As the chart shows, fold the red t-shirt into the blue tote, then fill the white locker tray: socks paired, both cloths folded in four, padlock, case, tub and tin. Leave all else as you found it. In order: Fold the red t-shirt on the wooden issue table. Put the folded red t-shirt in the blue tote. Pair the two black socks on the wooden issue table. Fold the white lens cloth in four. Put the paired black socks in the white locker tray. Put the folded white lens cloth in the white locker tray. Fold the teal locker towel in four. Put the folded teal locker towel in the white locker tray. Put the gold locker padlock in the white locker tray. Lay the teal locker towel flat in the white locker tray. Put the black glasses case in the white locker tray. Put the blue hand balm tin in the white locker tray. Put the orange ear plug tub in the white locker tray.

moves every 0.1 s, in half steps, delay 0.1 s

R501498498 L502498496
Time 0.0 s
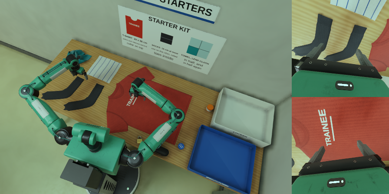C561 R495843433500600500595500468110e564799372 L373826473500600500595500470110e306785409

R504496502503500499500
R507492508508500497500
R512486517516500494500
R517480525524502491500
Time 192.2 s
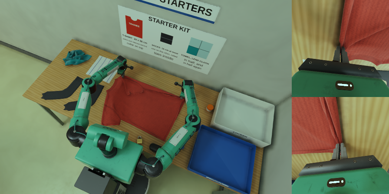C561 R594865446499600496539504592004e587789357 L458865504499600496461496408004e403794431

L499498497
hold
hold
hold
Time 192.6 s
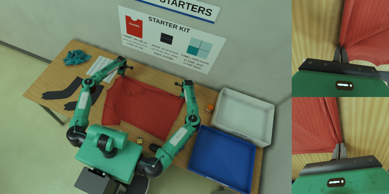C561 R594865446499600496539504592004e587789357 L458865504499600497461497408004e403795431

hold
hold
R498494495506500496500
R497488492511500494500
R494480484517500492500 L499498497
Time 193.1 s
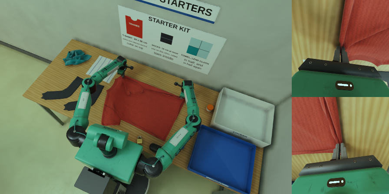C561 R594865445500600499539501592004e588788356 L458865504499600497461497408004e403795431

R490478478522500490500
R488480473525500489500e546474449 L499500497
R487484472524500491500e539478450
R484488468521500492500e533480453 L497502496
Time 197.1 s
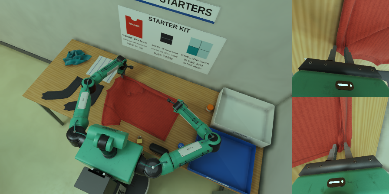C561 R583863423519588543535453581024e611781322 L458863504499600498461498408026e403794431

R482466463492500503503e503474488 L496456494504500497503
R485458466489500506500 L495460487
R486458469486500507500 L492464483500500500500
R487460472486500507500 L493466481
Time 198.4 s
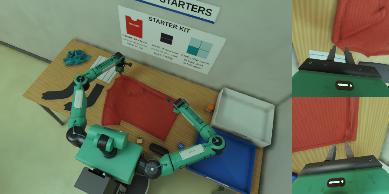C561 R578848411512595528537469587030e613772316 L456848500500600500461500408029e393785431

R498472499e497472507 L499472497e511480501
R498454499e498462504 L499454497e509466500
R499452497e498464504 L497452496e509464500
R499460497e500466504 L499460497e511470501
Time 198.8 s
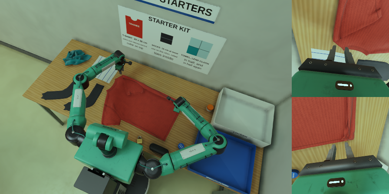C561 R578842411513595528537469587030e613767316 L456842500500600500461500408029e393780431

R499460497e499464506 L499462497e511466501
R498462499e499460506 L499462497e511462501
R499470497e498466508 L499468497e511466501
R499488497e499486506
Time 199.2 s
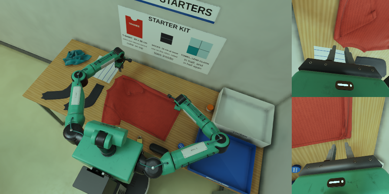C561 R578834411512595528537469587030e613759316 L456834500500600500461500408029e393772431

Re497496507 L499498497
hold
hold
hold
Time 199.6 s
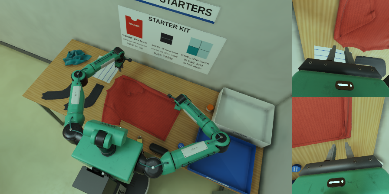C561 R578834411512595528537469587030e612756316 L456833500500600500461500408029e393771431

R494500489 L494500480
R490504480497500501500 L489504462500502500503
R483510466495502502500 L481510436497502501500e449500492
R476512456494502504500 L475514416497502501503e433498487
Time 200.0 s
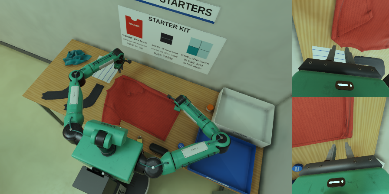C561 R577834408512595527538470588030e613757315 L455834495500600500460500408032e389771430

R473516450494502504500 L472516403497502501500e430500485
R472518447492502503503 L472516399496502500500
R473518448492502503500 L472518399496502500500
R474514451492502503500 L474514400497502501503
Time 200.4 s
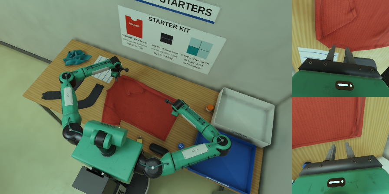C561 R571838398510597522540476588033e614758312 L450838476499600498459498409033e373771427

R473518448492502503500 L474518400496502503500
R473518448492502503500 L474516400495502502500e452500480
R473518448493502506500e502504492 L474516400496504500500
R473518448493502506500 L474516400496504500503
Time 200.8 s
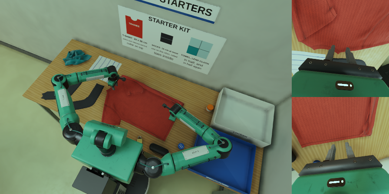C561 R566842388508598517542481589033e615760309 L444841455498600497457496410036e361772422

R473516448492502503500 L472518399
R473518448492502503500 L471518401496502500500
R473516450492502503500 L473516401497502501500
R473518448494502504500 L474518400496502503503
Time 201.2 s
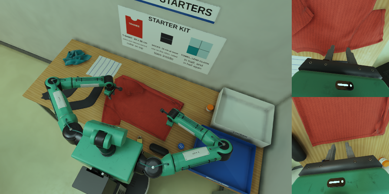C561 R560846377506599512543487589033e616761307 L439845435498600495456495411039e351773417

R473518448494502504500 L474518400496502503500
R473518448491502505503e503506495 L474516400496502500500e474504481
R473516448491502505500e502502496 L473516401496502500500
R473516448492502503500 L475516402497504501503
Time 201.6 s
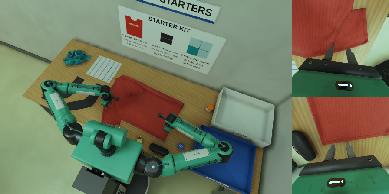C561 R555850367503600506545493589036e616763304 L434849414497600493454492411042e345775412

R473518448492502503500 L475518402497504501500
R474518451494502504500 L475516407496502500500
R480512462495502502500 L481512427
R486508474 L486508449497502501500
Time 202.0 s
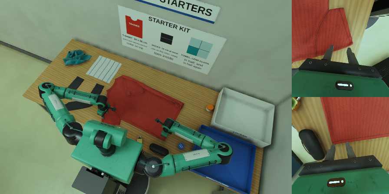C561 R549853357501600502547498588036e617765303 L428853395497600491453490412045e340777409

R493502486497500501500 L492504474
R498500495
hold
hold
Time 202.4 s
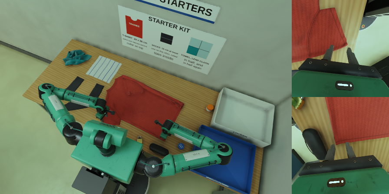C561 R548854354500600500547500588036e617766303 L427854390496599490452490413045e339778408

hold
hold
L501498498
L503500499
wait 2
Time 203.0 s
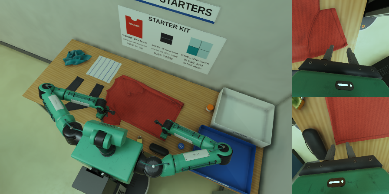C561 R548854354500600500547500588036e617766303 L427854391496599490452489413045e340778408

L498498499
hold
R499504497 L499504497503500499500
R500516500 L501514498504498500500
R500532500 L501530498508498497500
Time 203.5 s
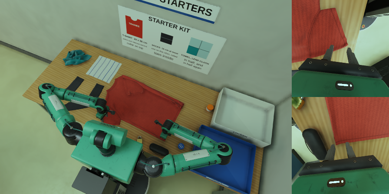C561 R548854354500600500547500588036e617767303 L427854391496599491452490413045e339779408

R502548501 L500546500511498496500
R502552501500500500497 L498552499511500494500
R500548500500500500497e496520518 L499548497509500495500
R500538500502500501497e495514515 L499536497506500496500
